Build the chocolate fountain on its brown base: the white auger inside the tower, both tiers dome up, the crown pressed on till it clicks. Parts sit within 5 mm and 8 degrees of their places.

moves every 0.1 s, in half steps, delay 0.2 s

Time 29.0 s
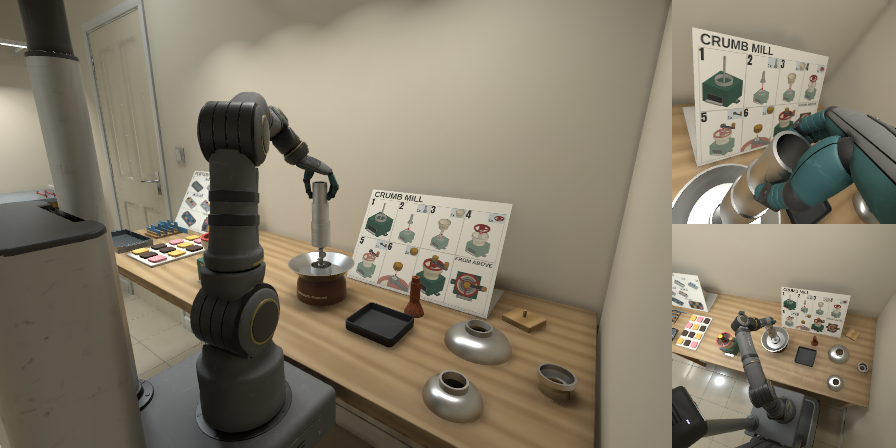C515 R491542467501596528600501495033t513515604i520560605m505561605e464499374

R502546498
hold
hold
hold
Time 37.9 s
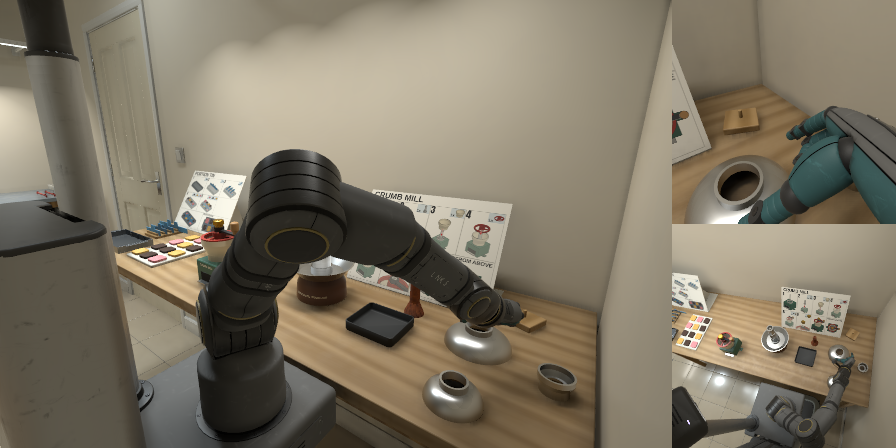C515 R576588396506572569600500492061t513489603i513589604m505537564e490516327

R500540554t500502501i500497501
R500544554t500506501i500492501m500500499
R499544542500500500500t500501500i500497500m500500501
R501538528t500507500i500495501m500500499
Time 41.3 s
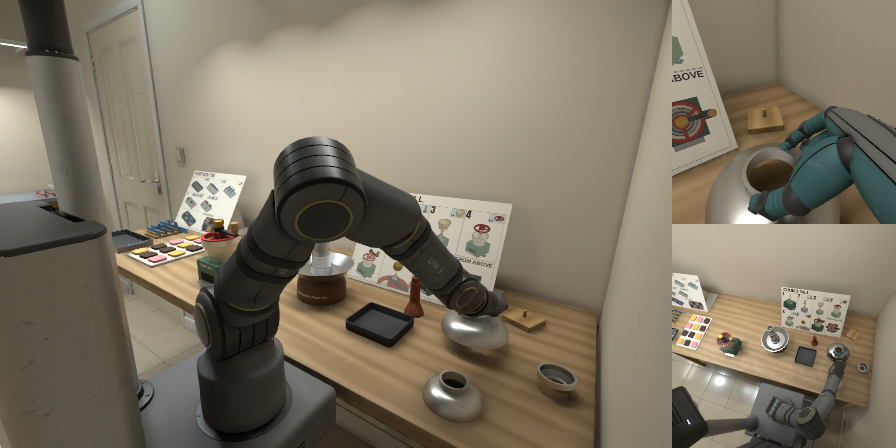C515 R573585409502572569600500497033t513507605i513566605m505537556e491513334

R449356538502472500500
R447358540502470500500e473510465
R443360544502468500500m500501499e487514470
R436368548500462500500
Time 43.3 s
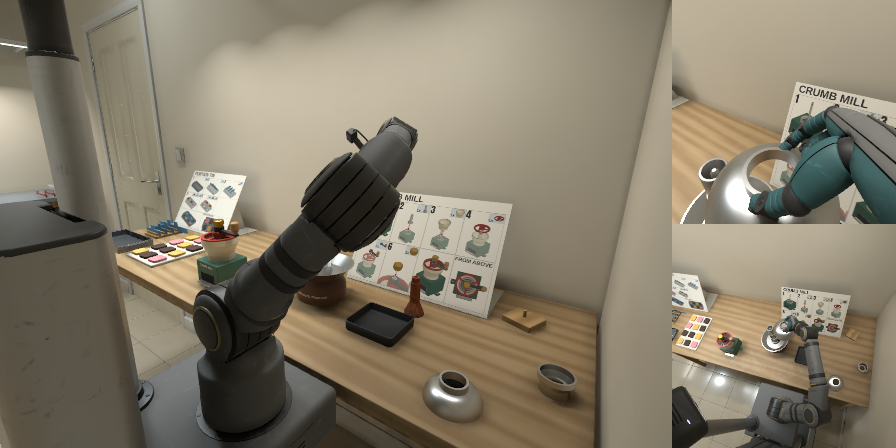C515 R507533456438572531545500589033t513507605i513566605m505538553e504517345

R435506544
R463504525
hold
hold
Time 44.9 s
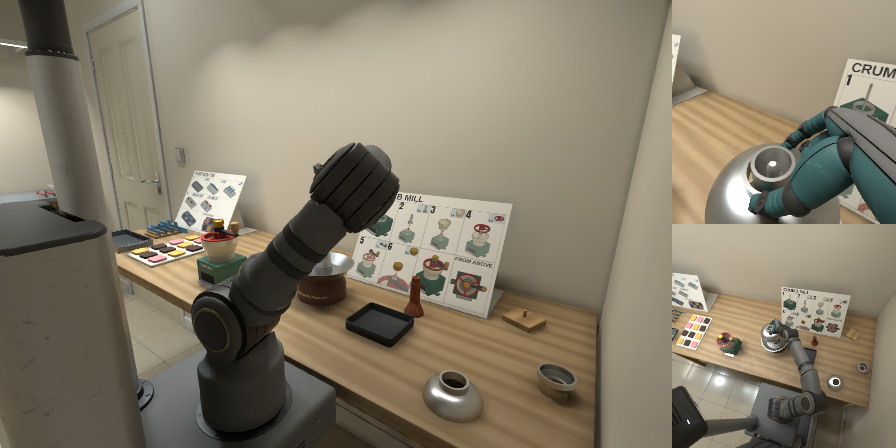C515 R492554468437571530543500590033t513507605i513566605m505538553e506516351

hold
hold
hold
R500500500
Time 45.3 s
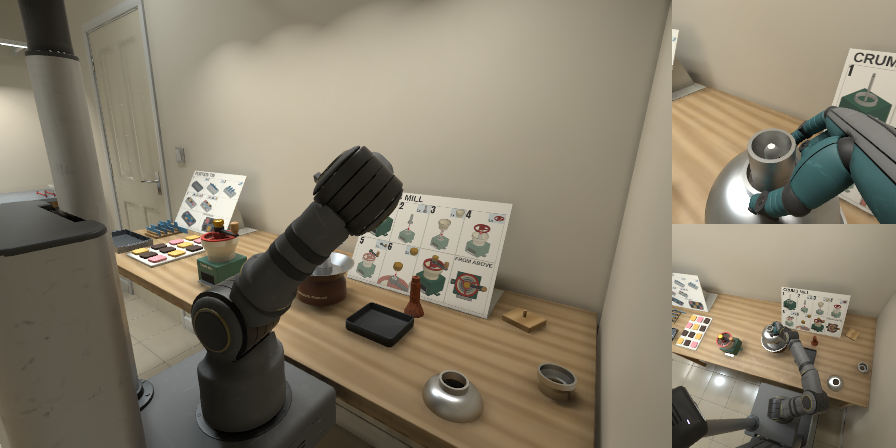C515 R492557467437571530543500590033t513507605i513566605m505538553e506517351

R500504502
R500508502498500500500
R502512500
R502514500
R502514500
R500514500
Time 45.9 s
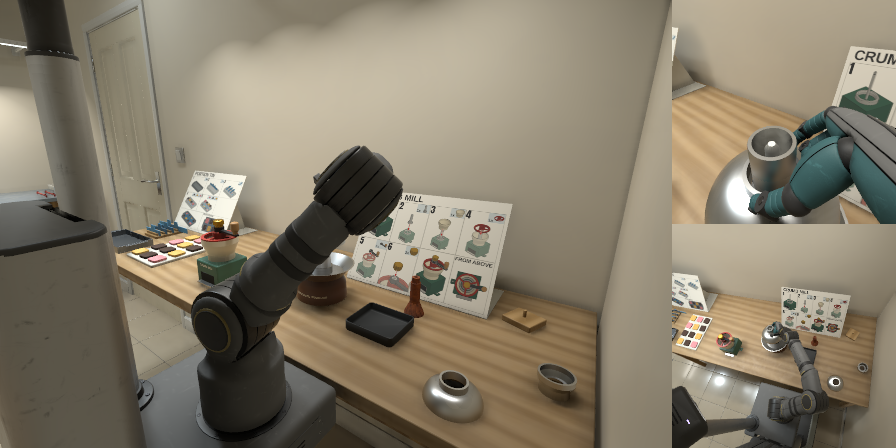C515 R492558468437572530543501590033t513507605i513566605m505538553e506516352

R500514500
R500514500
R500514500
R500514500
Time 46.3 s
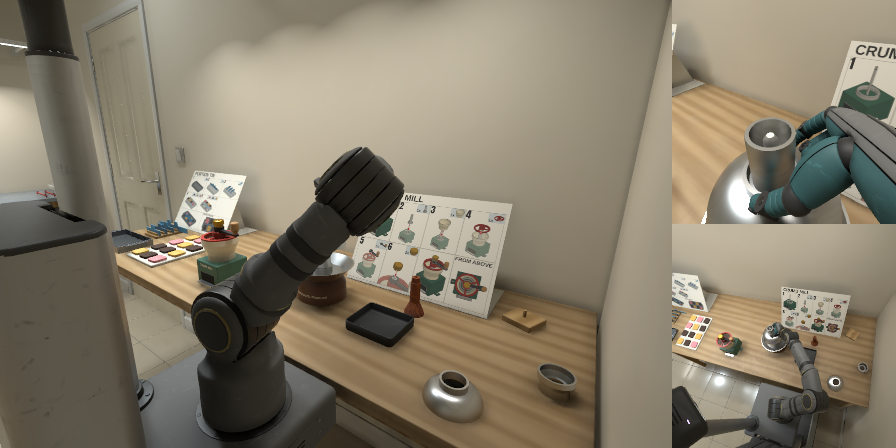C515 R492560468437572529543501590033t513506605i513566605m505538553e507517352

R502514500
R502514500
R502514500
R500514500
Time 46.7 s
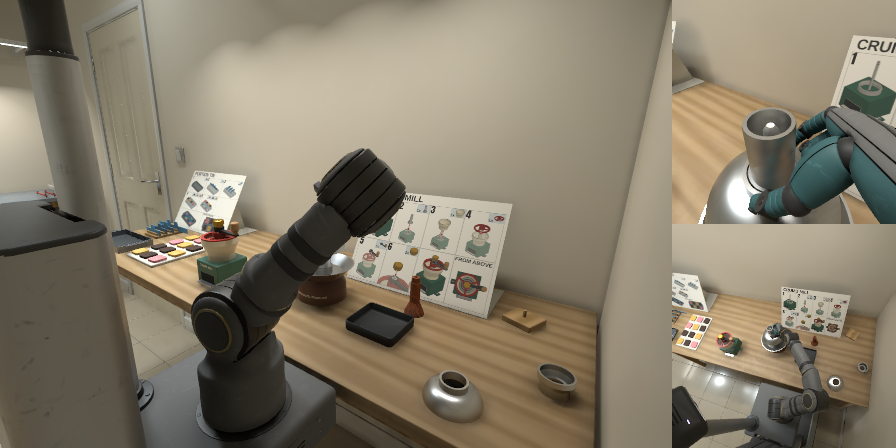C515 R492563467437572529543501590033t513507605i513566605m505538553e507517352

R500514500
R500514500
R500514500
R500514500
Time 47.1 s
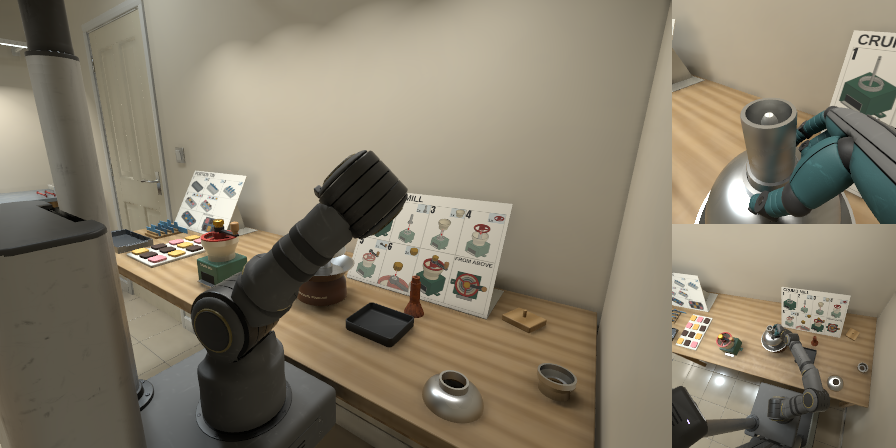C515 R492565467437572529543501590033t513507605i513566605m505538553e508518352

R500514500
R502514500
R502514500
R502514500
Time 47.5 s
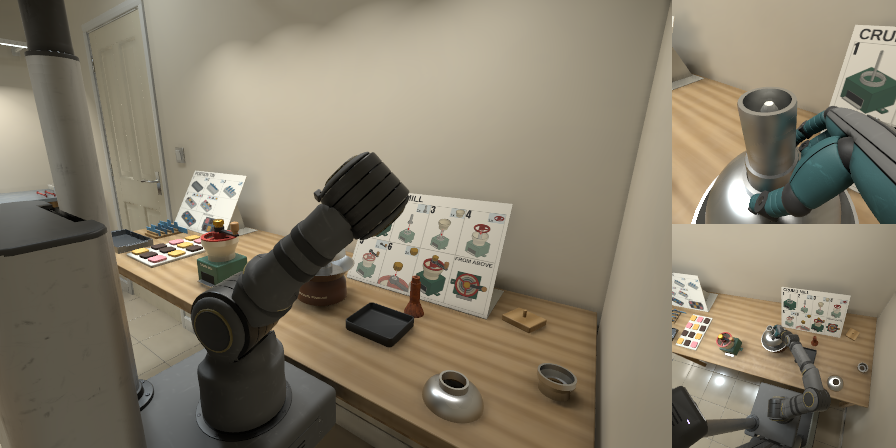C515 R492567467437572529543501590033t513507605i513566605m505538553e509518353

R500514500
R500514500
R500514500
R500512500
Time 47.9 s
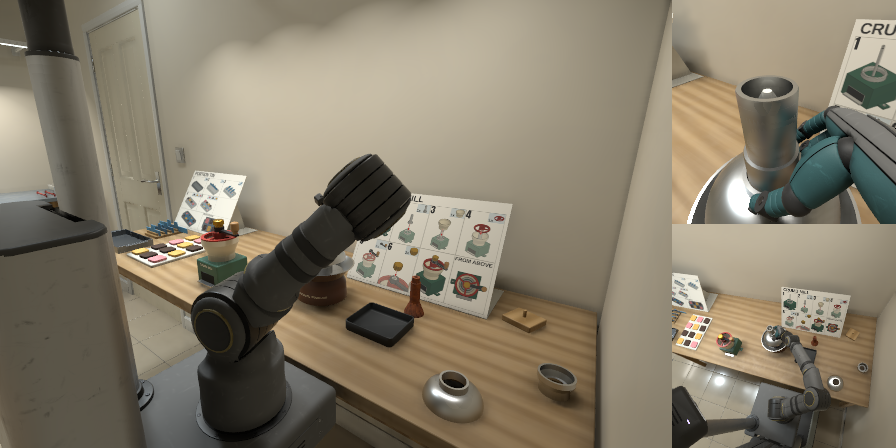C515 R492570467437572529543501590033t513507605i513566605m505538553e509519353

R500508502
hold
hold
R500500500
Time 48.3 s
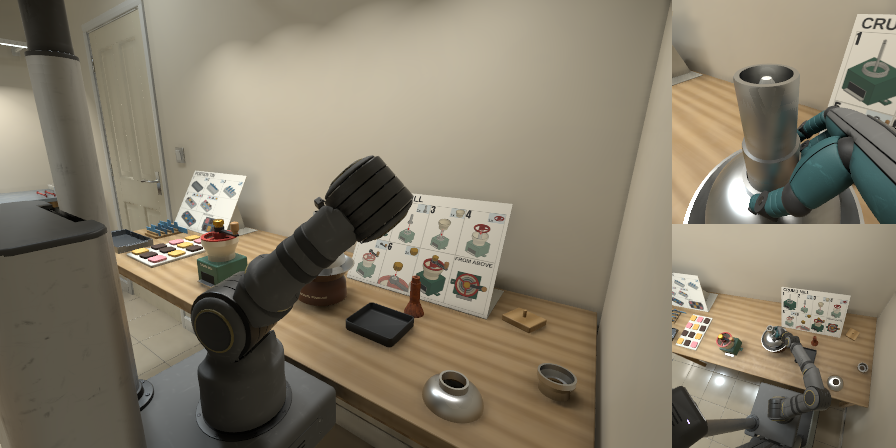C515 R492571467437572529543501590033t513506605i513566605m505538553e510519353

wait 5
Rt502515499i501487498
Rt501506500i500494500
Rt500499500i500501500
R500500502t500499500i500501500
Rt500498500i500501500
Rt500498500i500502500
Rt500496500i500505500
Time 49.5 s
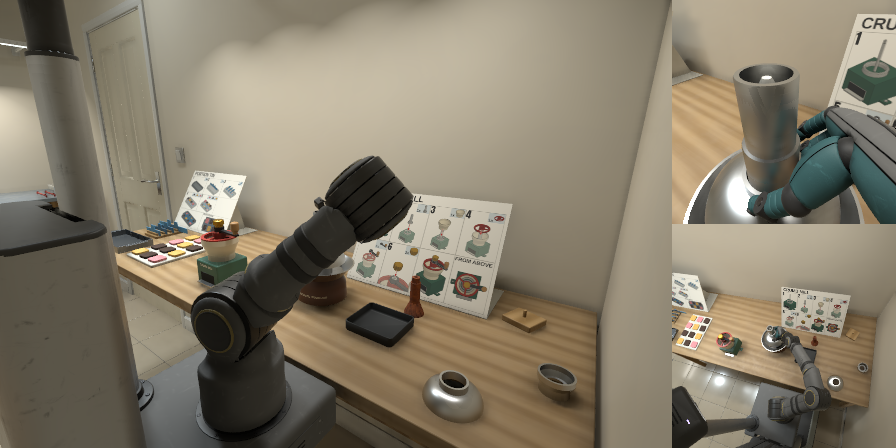C515 R492571467437572529543501590037t513504605i513568605m505538553e510519353

Rt500495500i500508500m500499504
Rt500497500m500500505
Rt500501500m500500505
Rm500500503
Rm500500503
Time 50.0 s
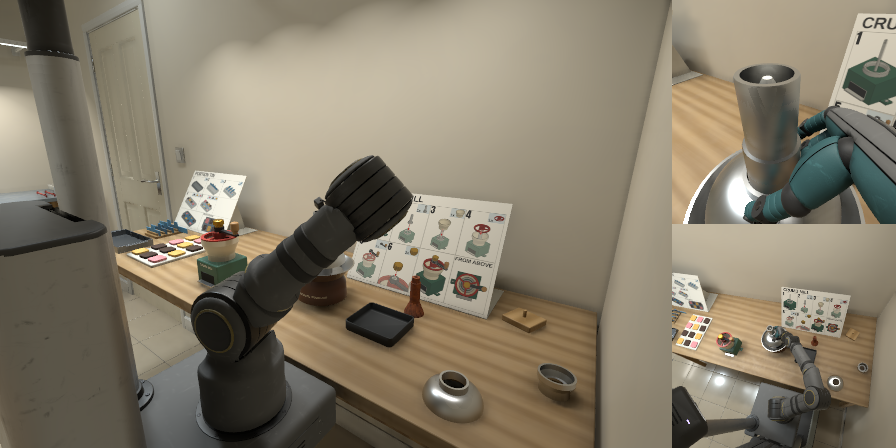C515 R492571468437572529543501590044t513500605i513575605m505537556e510519354

Rm500500503
Rm500500504
Rm500500504
Rm500500504
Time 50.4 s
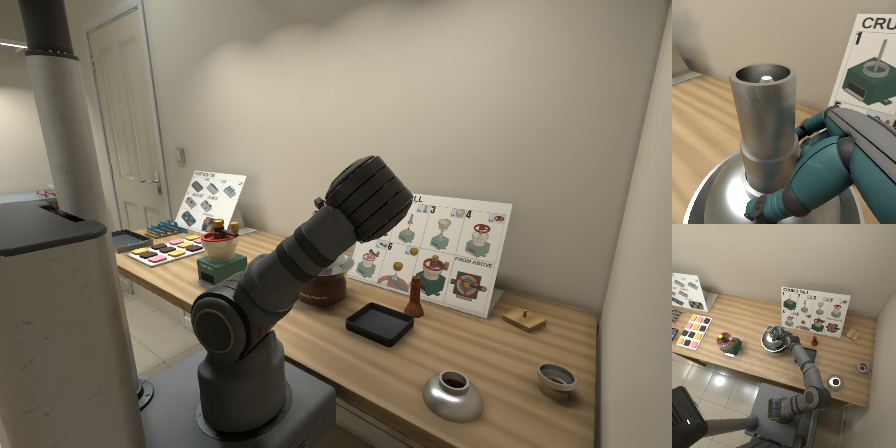C515 R492571468437572529543501590042t513502605i513576605m505537560e510519354

Rm500500504
Rt500498500i500502500
R514488494t500494500i500506500
R530472487m500499501
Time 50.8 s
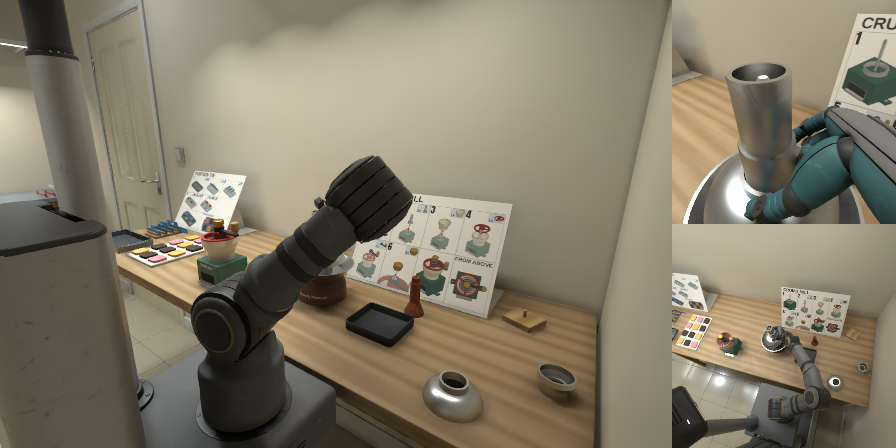C515 R492571468437572529543501590042t513502605i513576605m505537565e510519354

R545450478
R555432474m500500498
R555408474m500500497
R551388476
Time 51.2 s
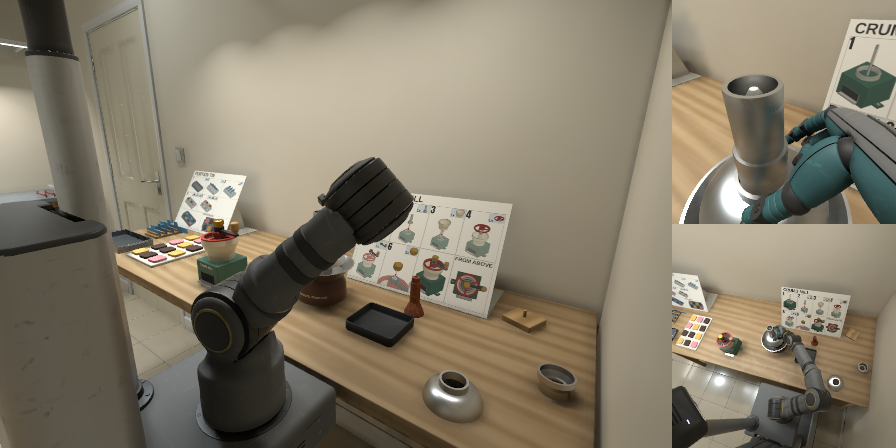C515 R495568466437572529543501590051t513496605i513582605m505536566e510520351

R545372470500510502500m500500498
R539366463498520502500
R530374453498534502500
R524386447496542502500e416456453
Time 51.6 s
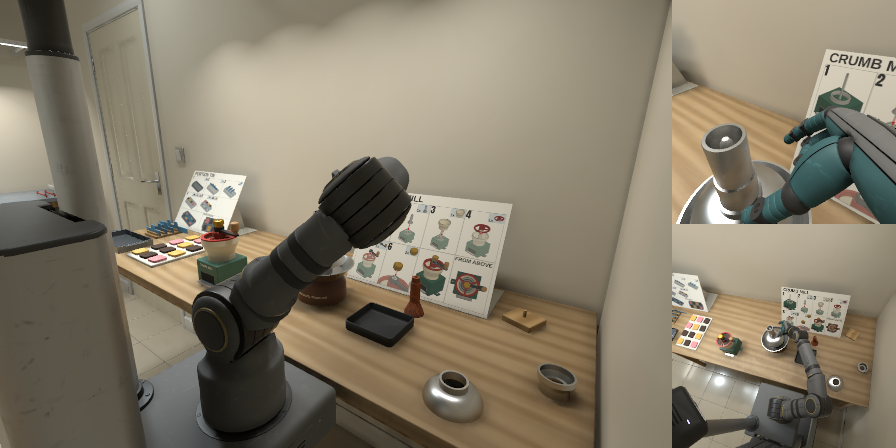C515 R503553462437572530544501590051t513496605i513582605m505536563e507519347

R520398445496548502500e410460453
R520404443496550500500
R518408443496550502500
R518410443496550502500
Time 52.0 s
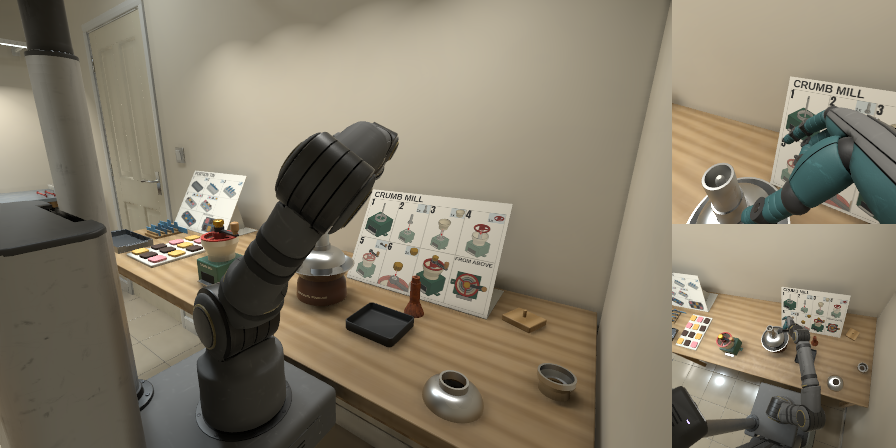C515 R508532454445572543564503577051t513496605i513582605m505537562e492511338

R518414445494550502500
R518418445494550500500
R518426445494552502500
R518432445496552502500e442492494
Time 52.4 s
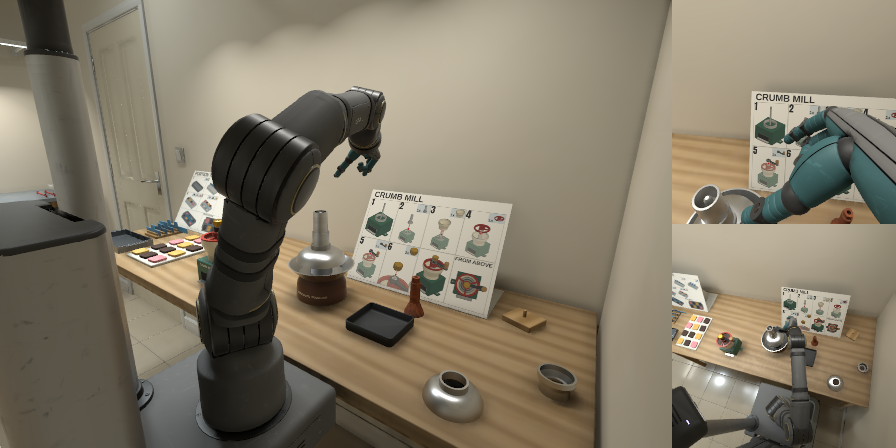C515 R511520446456572554580504560051t513496605i513582605m505537562e481508334

R520440445496552502500e448494496
R520448445496552500500e454496500
R520456445496552500500
R518464445494552500500
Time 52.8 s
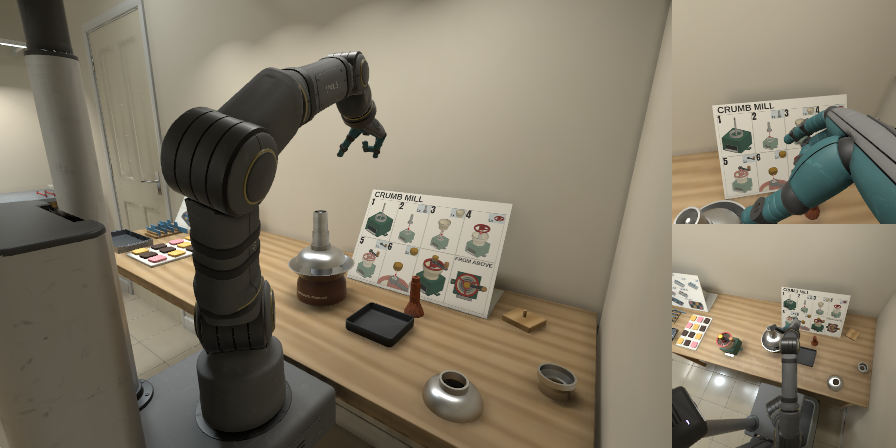C515 R514507437474573563595507532051t513496605i513582605m505537562e469506333

R518472445494552502500
R518480447494550502500
R518490447496552502500
R518498447496552500500
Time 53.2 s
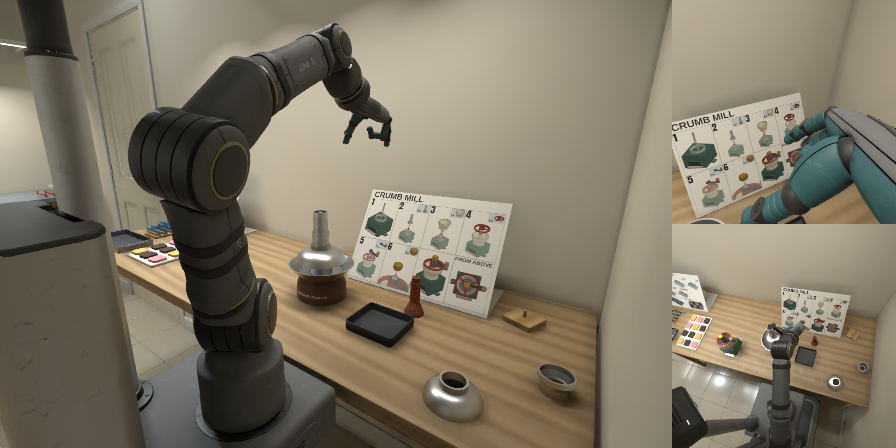C515 R518502428491575566600508504051t513496605i513582605m505537562e463505334

R518504447496552500500
R520506447494552500500
R520506447494550502500
R520508447494552502500
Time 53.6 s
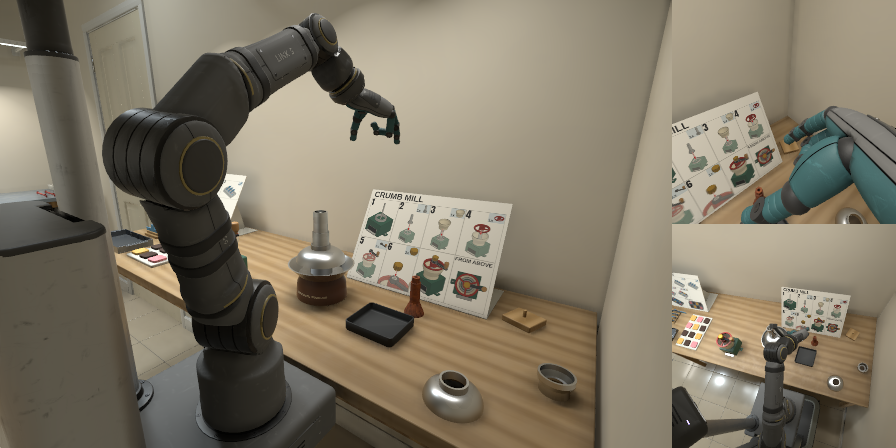C515 R521501419509576564597508477051t513496605i513582605m505537562e457505335

R520510449496552502500e482496513
R520514449496552500500
R520520449494552500500
R520528449494552502500
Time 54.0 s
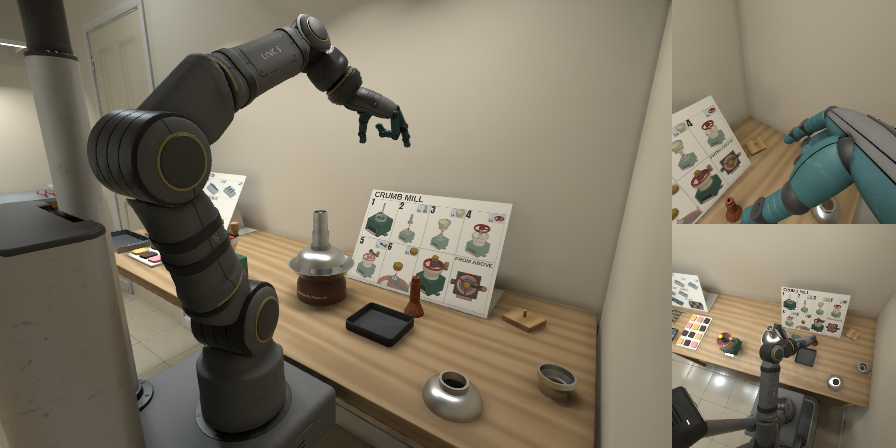C515 R524503412523578559588508454051t513496605i513582605m505537562e454505336

R520540449494552502500
R520552449496552502500
R520566449494552500500
R520578449494552502500
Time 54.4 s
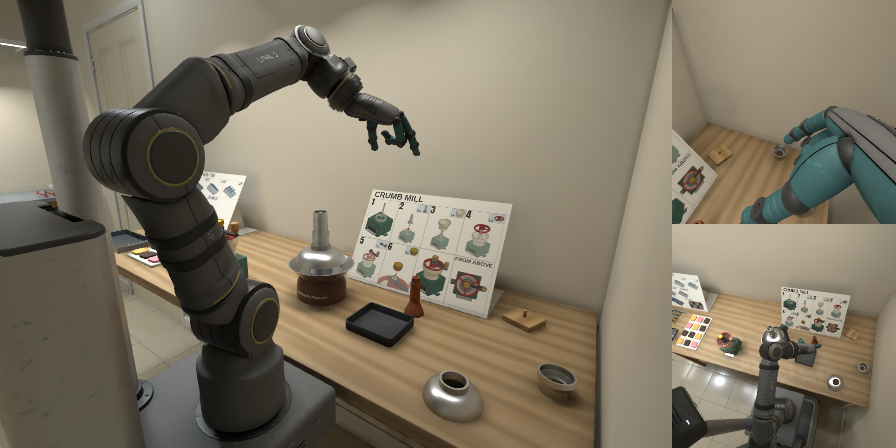C515 R527506404538579548572507431051t513496605i513582605m505537562e451504339

R520594451494552502500
R520610451496552502500
R520624451496550500500e497496516
R518634453496548502500e503492520
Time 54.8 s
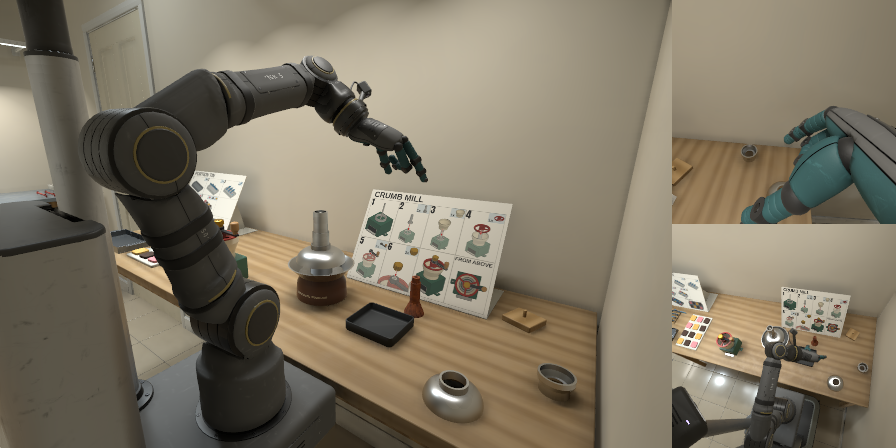C515 R530518395548581534551506414051t513496605i513582605m505537562e448504341

R519640455496546502500e511488528
R517642457496544502500e519484537
R517644457496542502500
R517644459496540502500
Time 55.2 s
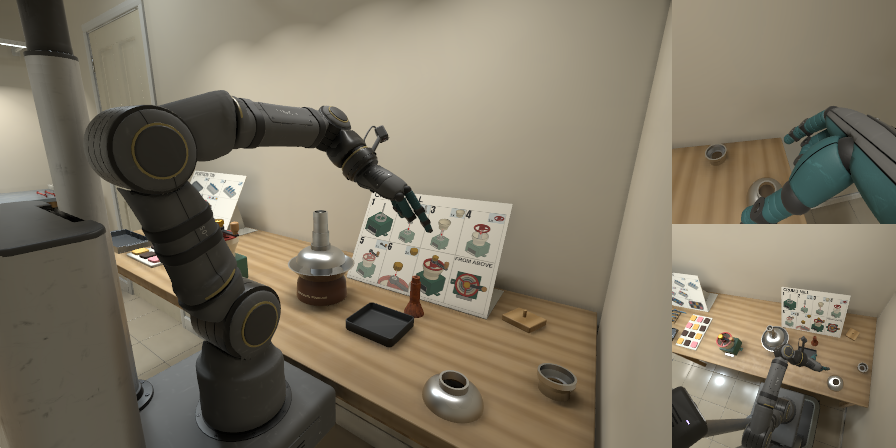C515 R533538387555581519527504404051t513496605i513582605m505537562e448503344

R515632463496538502500
R513614468496532502500
R511598472498528500500
R509580476498524500500e528494565
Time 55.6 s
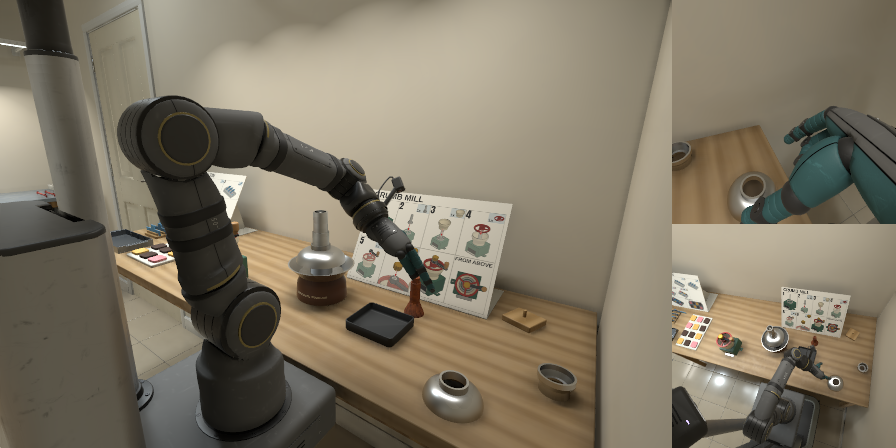C515 R536562380557582503502502400051t513496605i513582605m505537562e455499354

R509562484498518500500e512496570
R508546488498514500500e498500570
R506540490500510502500e496502564
R506536490500510502500e494504560
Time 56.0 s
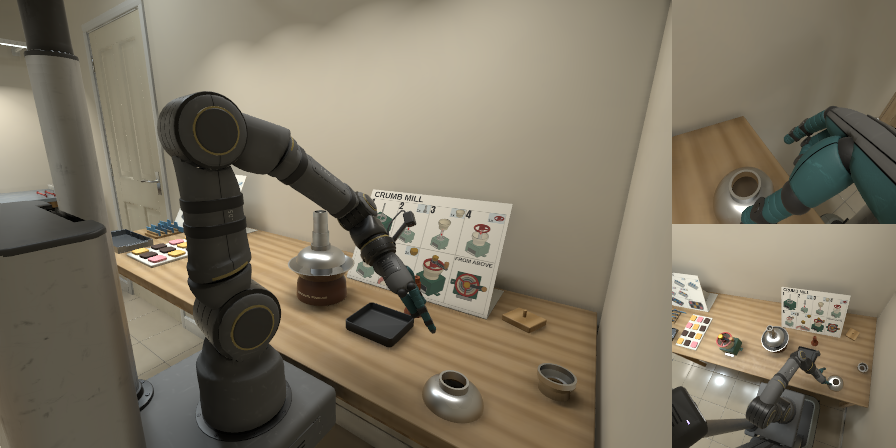C515 R537573376557582495490501400051t513496605i513582605m505537562e458499361

R504536490500510502500e496506560
R504534492500510500500e498510562
R504534490498510500500e500512562
R506540490498510500500e506514566
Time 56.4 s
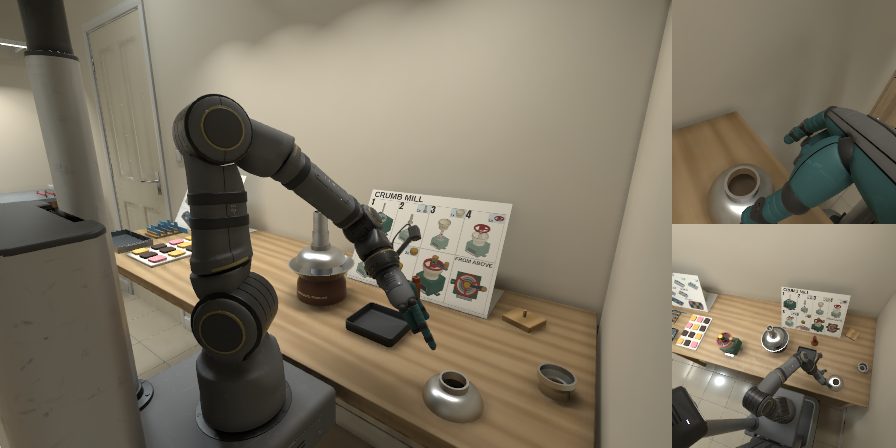C515 R538580374557582492484501401051t513496605i513582605m505537562e458499373

R508546488498512502500e512518572
R506542490e514516560
R504528492500508502500e511512540
hold
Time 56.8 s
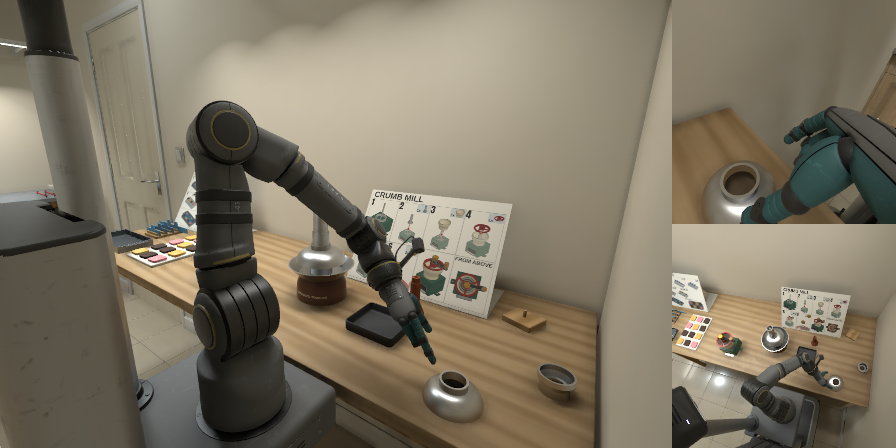C515 R539586373556582488478500402051t513496605i513582605m505537562e459502384

R502504498
hold
hold
R518512497t500501500i500499500e507512528
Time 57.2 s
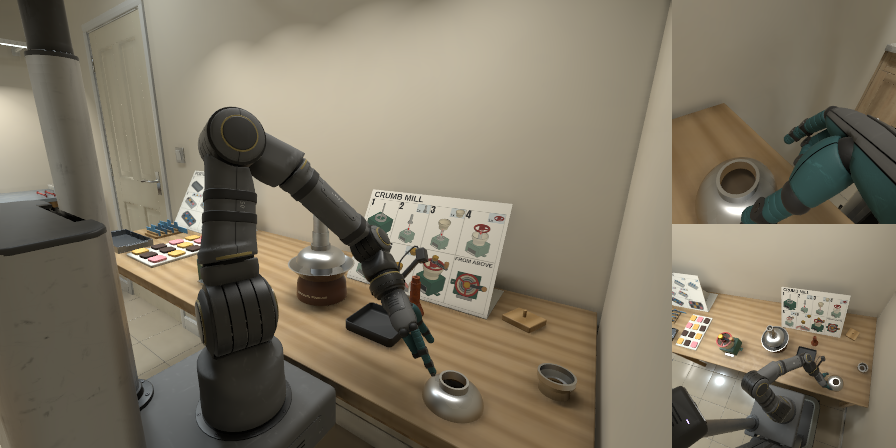C515 R539589372556582486476500403051t513496605i513582605m505537562e459502386

R534528493e516526558
R546542490t500509501i500491501m500500499e527542583
R548550490t500502500i500498500m500501500e533550589
R540552491t500505501i500495501m500500499e529550581
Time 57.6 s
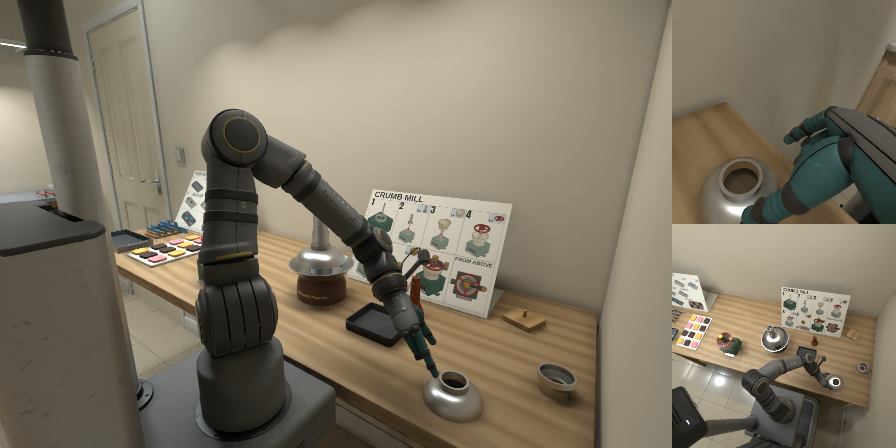C515 R542591372556582486476500403049t513497605i513581605m505537562e461506393

R528546493t500515500i500486500m500500498e522546567
R516532495t500501500i500499500m500499500e513534544
R508518498t500508500i500493500m500500499
Rt500492499i500509499m500500502
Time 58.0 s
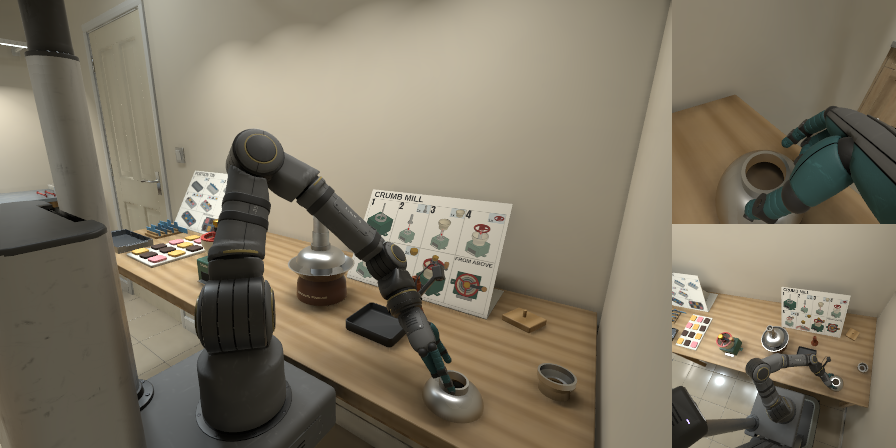C515 R547598370555582486476500403039t513504606i513574606m505537561e465511402

hold
hold
hold
Rt500501500i500499500
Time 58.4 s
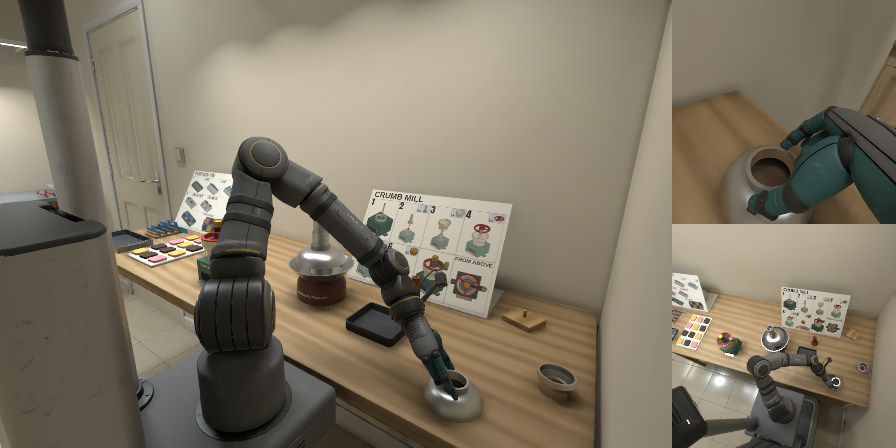C515 R548600370556582486476500403041t513503605i513576606m505537562e465514405

R502498500t500504500i500496500
Re496504506
Rt500503500i500496500
Rt500503500i500496500
Rt500503500i500496500
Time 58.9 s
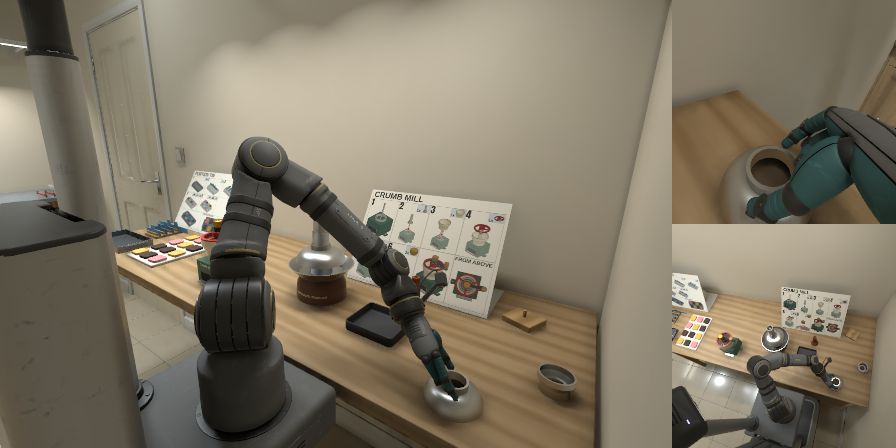C515 R548600370555582486476500403039t513504605i513575606m505537563e465514405

Ri500496500
Rt500503500i500496500
Rt500503500i500496500
Rt500503500i500496500
Rt500504500i500495500
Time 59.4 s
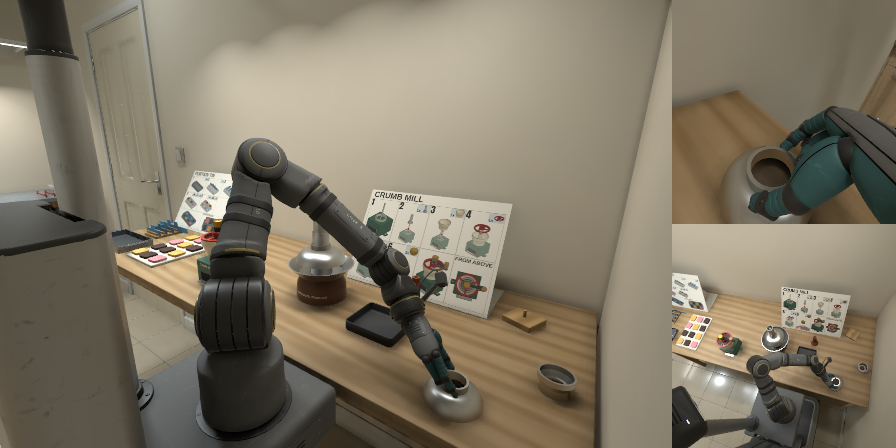C515 R548600370556582486476500403032t513508605i513569606m505537563e465514406

Rt500504500i500499500
Rt500505499i500495499m500500499
Rt501511499i501489498m500500497
R502496502t501516498i502483497
R502478504500498500500m500500497e484496495
R502454508500496500500t501518497i502483497m500500497e468492491
R501428524500488500500i501483497e447484478
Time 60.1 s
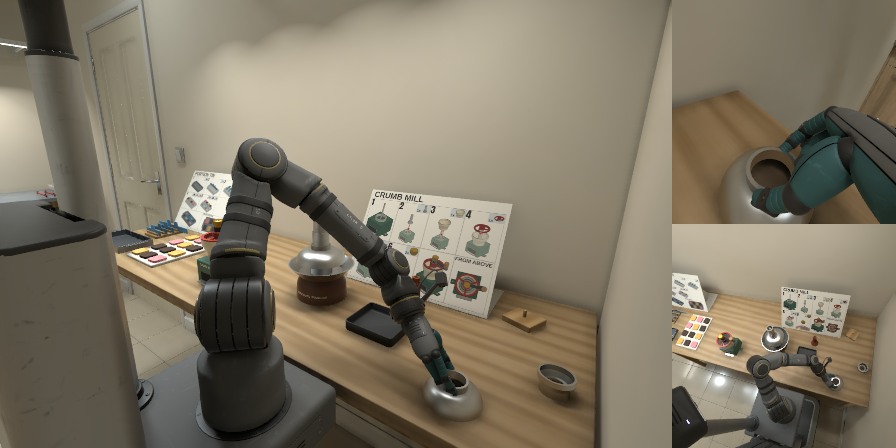C515 R548600370555582486476500403028t513511604i513565605m505537560e465514406

R501408544500480500500m500500497
R502392564500470500500
R503382576500464500500
R503374582500462500500t501517497m500500498
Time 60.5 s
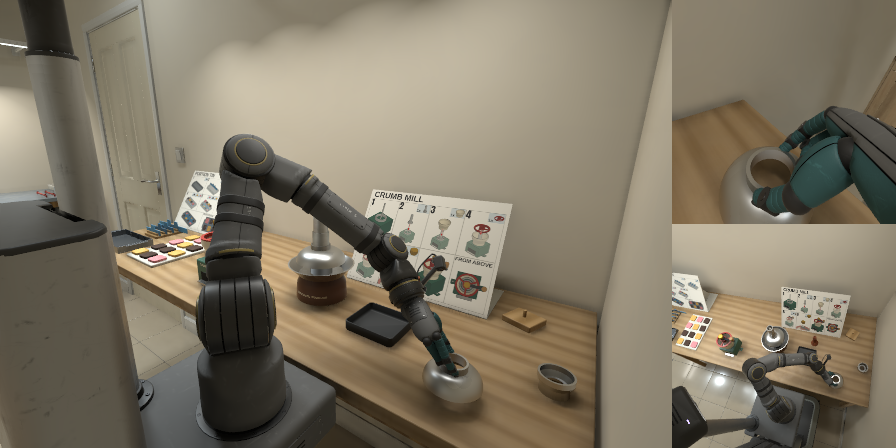C515 R548589374556582490483500402027t513512604i512565605m505537557e456511401

R503372586500460500500
R505372588500458500500
R503372588498458500500m500501498
R501374590498456500500
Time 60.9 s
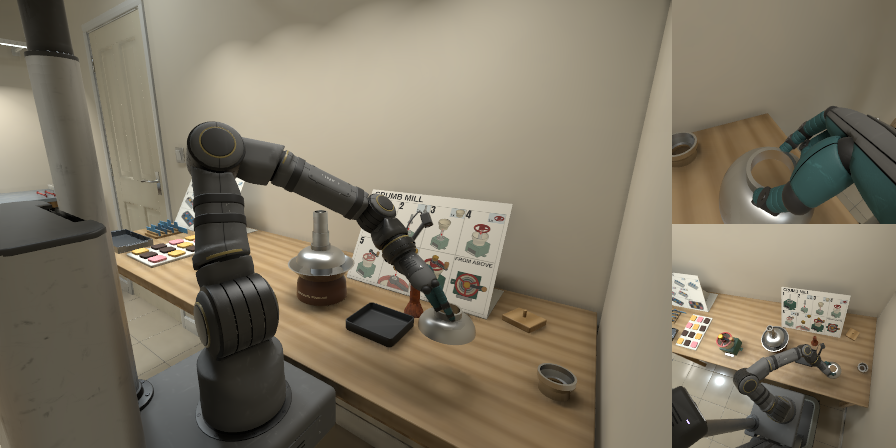C515 R549572385557582501500501400027t513512604i512565605m505537555e449507393

R497378592500454500500
R493386592500450500500
R487394592500448500500
R483408589500446500500
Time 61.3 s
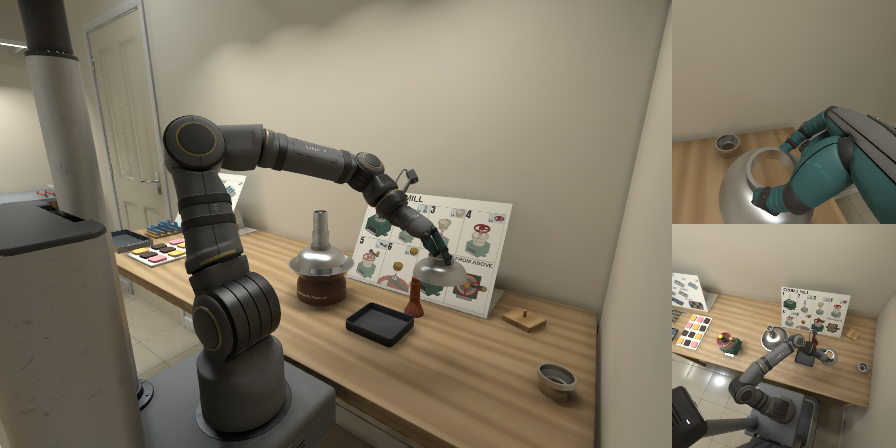C515 R548553400555582513523500403027t513512604i512565605m505538553e444506386

R479420587500446500500
R475436583502446500500
R471446579502448500500
R466460575502448500500
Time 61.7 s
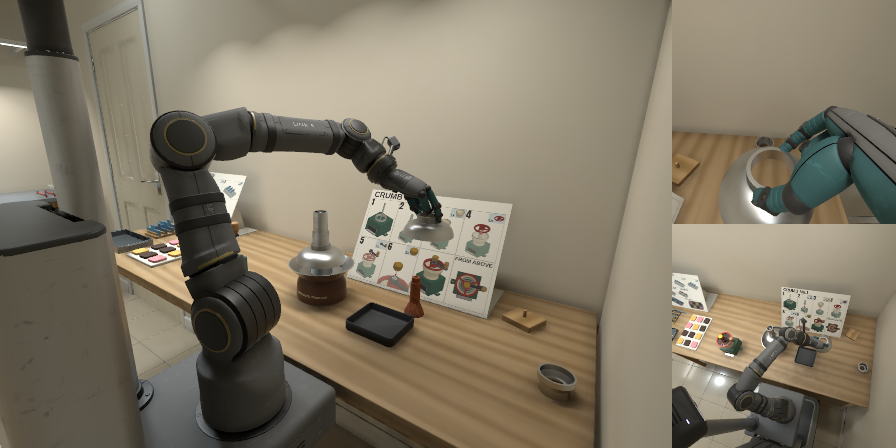C515 R545536416548582530552500415027t513512604i512565605m505538553e442504379

R464468571500448500500
R462478569500446500500
R460482567500446500500
R458486565500446500500
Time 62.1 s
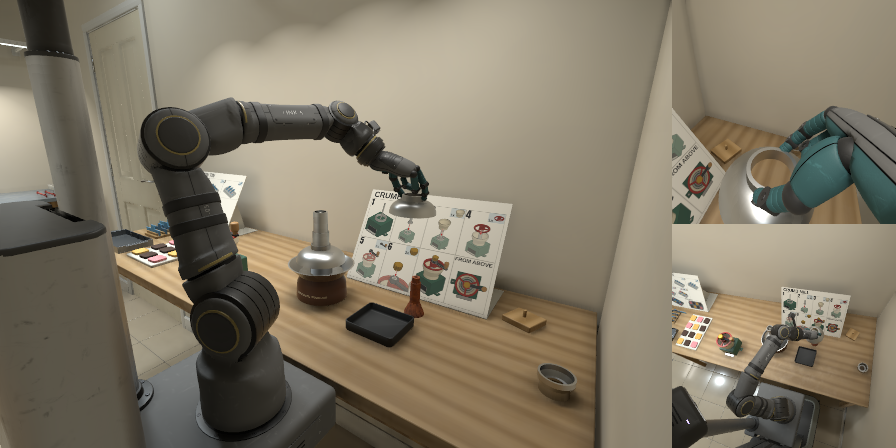C515 R540530427539582541572501430027t513512604i512565605m505538553e441503375

R458488565502446500500
R456492562502446500500
R456494556502448500500
R454498548500448500500
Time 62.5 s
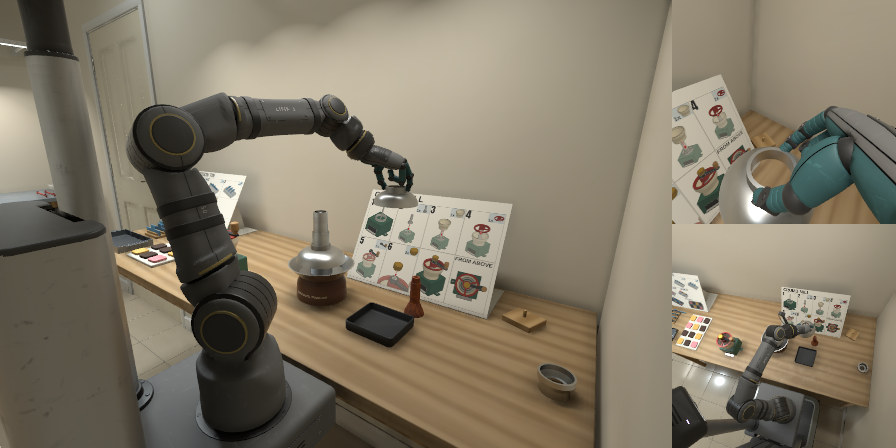C515 R532527439524582551590500457027t513512604i512565605m505538553e441502369

R451502540500448500500
R447506534500446500500
R445510526502446500500
R441514518502446500500
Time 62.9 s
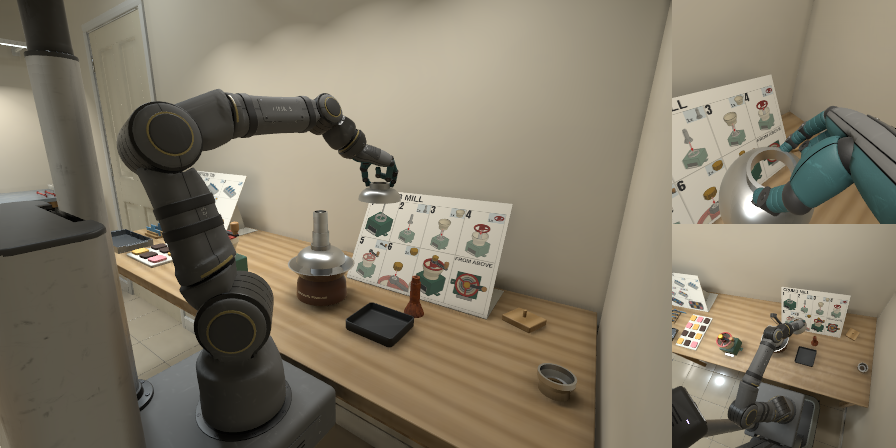C515 R525527446511582556598500480027t513512604i512565605m505538553e441502365

R438518512500446502500
R438520506500448502500
R436522506500448502500
R430524514500448500500
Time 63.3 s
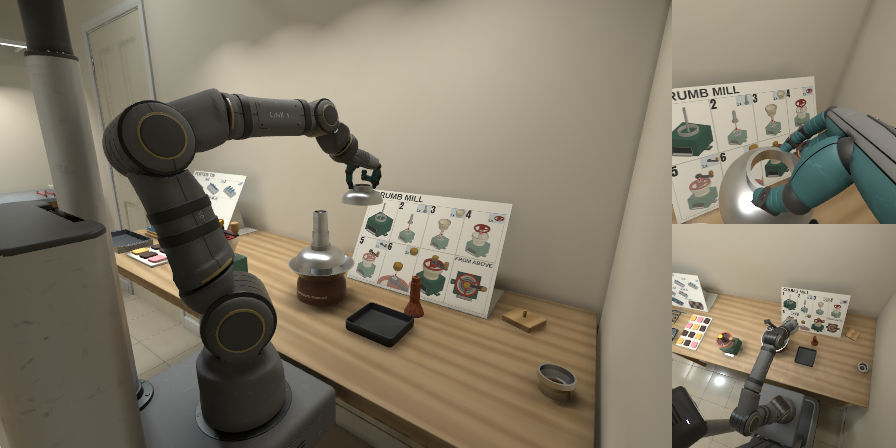C515 R515529449495582557600500509027t513512604i512565605m505538553e441502359

R423526529500450500500
R420524557500462500500
R423522581500476502500
R437516584500488502500
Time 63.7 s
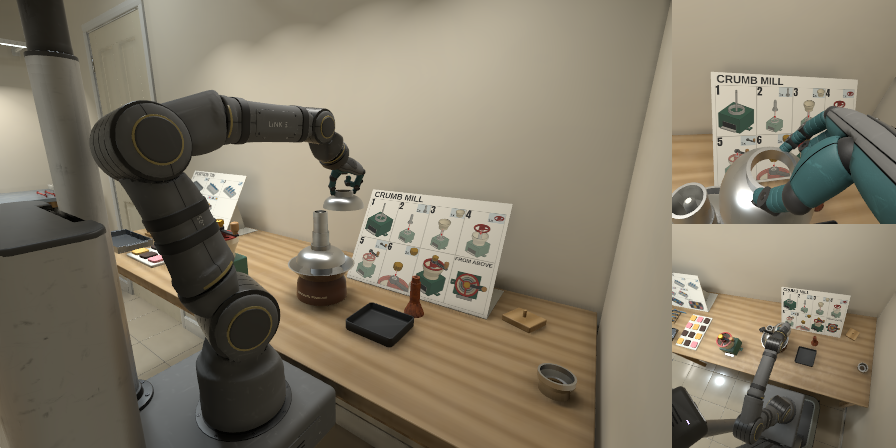C515 R502533452478582553592500539027t513512604i512565605m505538553e444502352

R452510574
R472504547
hold
hold
